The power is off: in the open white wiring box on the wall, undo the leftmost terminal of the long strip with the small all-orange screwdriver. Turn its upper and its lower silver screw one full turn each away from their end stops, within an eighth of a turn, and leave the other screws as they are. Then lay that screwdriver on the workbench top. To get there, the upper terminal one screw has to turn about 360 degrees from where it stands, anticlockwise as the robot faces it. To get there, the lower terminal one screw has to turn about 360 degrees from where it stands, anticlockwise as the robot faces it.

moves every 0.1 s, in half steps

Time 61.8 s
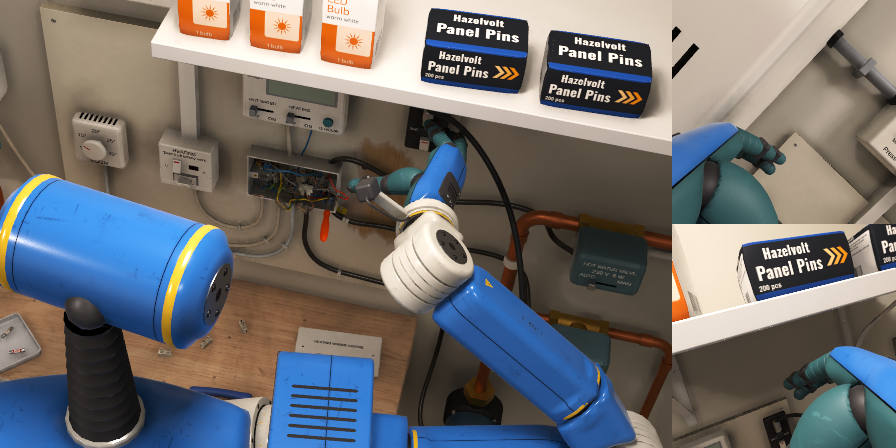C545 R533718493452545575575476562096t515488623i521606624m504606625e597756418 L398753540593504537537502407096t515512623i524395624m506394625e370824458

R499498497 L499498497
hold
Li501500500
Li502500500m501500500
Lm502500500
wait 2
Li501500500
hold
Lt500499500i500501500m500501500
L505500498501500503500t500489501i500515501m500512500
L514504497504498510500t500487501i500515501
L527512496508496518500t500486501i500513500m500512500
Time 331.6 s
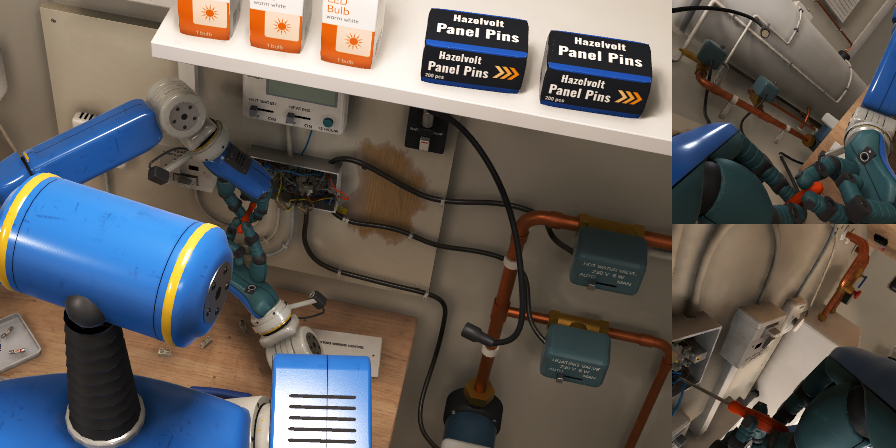C545 R484806547499403525407511536000t515537624i516553625m506545562e514837442 L485804553500598518402496521000t515460623i516441625m507456564e397769505

Rt506506498i501494498
Rt504508498i501492498 Lm500499499
Rt503510497i501491497
Rt503513496i502489496
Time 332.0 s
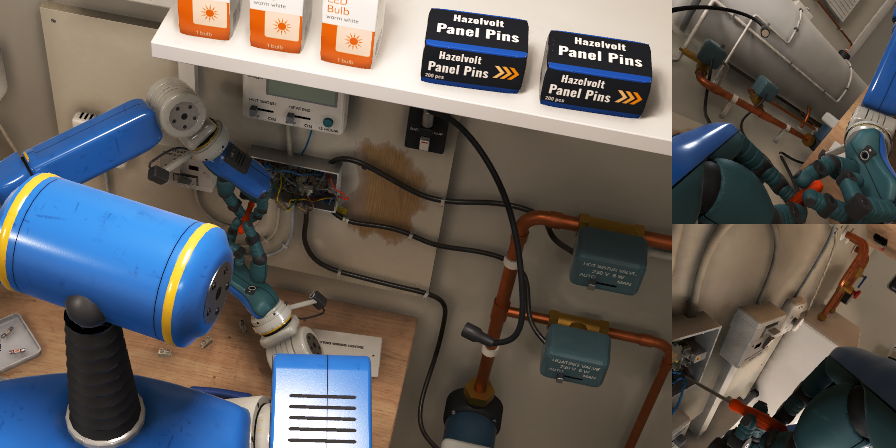C545 R484806547499403525407511536000t516537624i516554626m506545562e514837442 L485804553499598518402496521000t516460623i516441625m507455563e397769505

Rt503510497i502491497
Rt501503499i501497499
Rt500498500i500501500
Rt500496500i499503500
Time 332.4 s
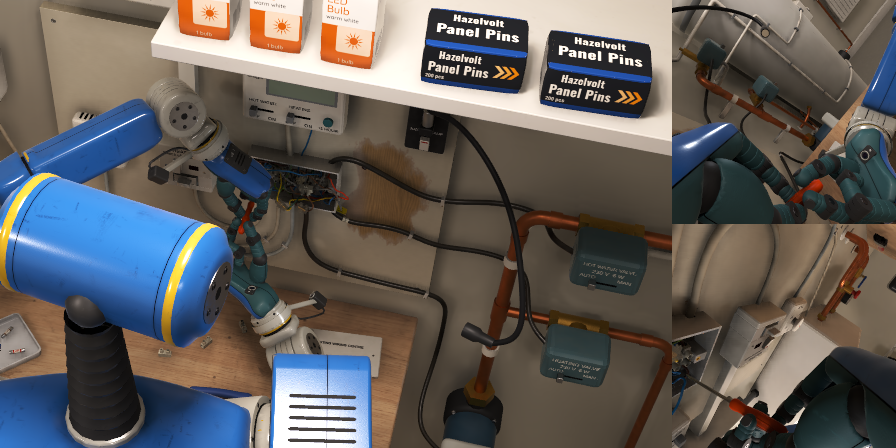C545 R484806547499403525407511536000t516534624i517555626m506545562e514837442 L485804553500598518402496521000t516460623i516441625m507455563e397769505

Rt501495500i499505500
Rt500492500i498511500m500499505
Rt500493500i499509500m500499504
R499496497t499494500m500499508 Lt502471485i507533481
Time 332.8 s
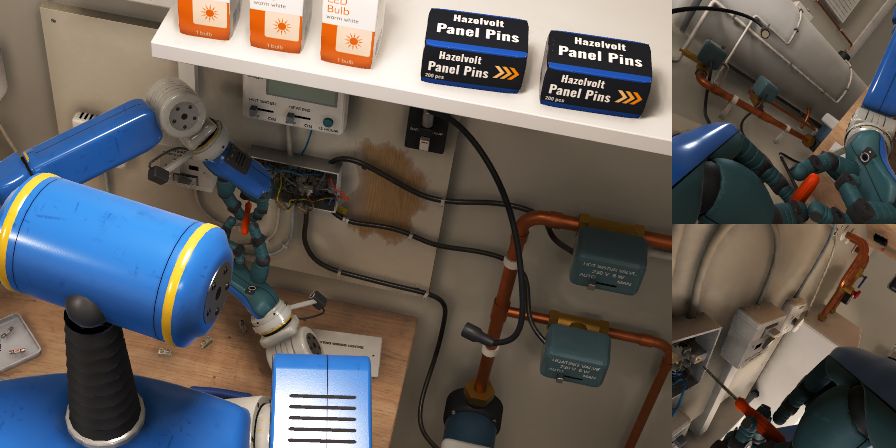C545 R484807547499403525407511536013t516526624i515564626m506544567e514837442 L485804553500598518402496521000t519460623i516442625m507455563e397769505

Rt500499500m500500505
Rt500503500m500501504
Rm500500502
Rm500500502
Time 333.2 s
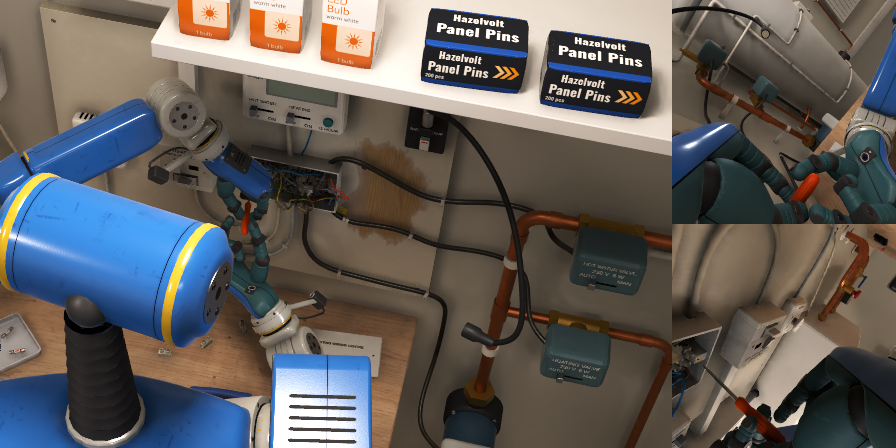C545 R484806547499403525407510536012t516527624i515565626m506544572e514837442 L485804553500598518402496521000t519460623i516442625m507455563e397769505

Rm500500502
R500496496500498500500m500500502 L499496497495500496500
R500496496500494500500 L497496497489500491500e500502500
R500498496503490499500 L495498496482500486500t500471485
